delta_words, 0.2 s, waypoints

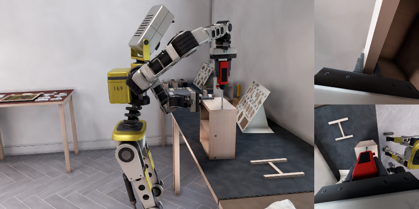R 300 201 1294, 1 100 0, -99 1 -12, 42. L 290 380 1500, 100 0 3, 0 100 0, 16. Base. Camera 1432, -1 25 97, 100 3 0

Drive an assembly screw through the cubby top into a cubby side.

R right 1 down 10 near 1 cw 2 close 10 L left 1 down 3 tipaway 0 close 16 B500500500
